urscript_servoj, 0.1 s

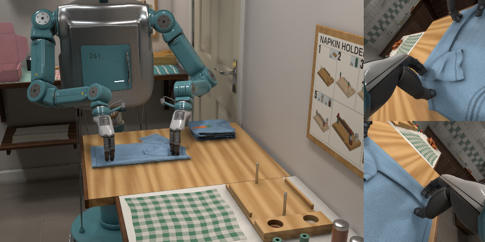R joints 38 5 -57 88 0 -77 51, 501 12 24, 5 0 -100, 99 13 5, 42, tips 15 19 124, 21 75 125, 4 75 125. L joints 12 35 -19 110 27 -63 14, 469 252 23, 4 -1 -100, -97 25 -5, 56, tips 15 -12 124, 21 -82 125, 4 -82 125. Torso joints 347. Base. Camera 2045 106 684, -94 10 -33, 11 99 -1
servoj([0.6670, 0.0903, -0.9868, 1.5436, -0.0048, -1.3379, 0.8897]) # right
rq_move(145) # right
set_thumb([0.015, 0.019, 0.124]) # right
set_index([0.021, 0.075, 0.125]) # right
set_middle([0.004, 0.075, 0.125]) # right
servoj([0.2031, 0.6126, -0.3236, 1.9244, 0.4785, -1.1009, 0.2362]) # left
rq_move(108) # left
set_thumb([0.015, -0.012, 0.124]) # left
set_index([0.021, -0.082, 0.125]) # left
set_middle([0.004, -0.082, 0.125]) # left
set_torso([0.347])
set_base([0.000, 0.000, 0.0000])

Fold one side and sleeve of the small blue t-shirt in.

servoj([0.6561, 0.0916, -0.9939, 1.5377, -0.0254, -1.3177, 0.9011]) # right
rq_move(143) # right
set_thumb([0.015, 0.018, 0.124]) # right
servoj([0.1984, 0.6088, -0.3270, 1.9117, 0.4736, -1.0848, 0.2323]) # left
rq_move(106) # left
set_thumb([0.015, -0.011, 0.124]) # left
set_index([0.021, -0.083, 0.125]) # left
set_base([0.000, 0.000, 0.0002])
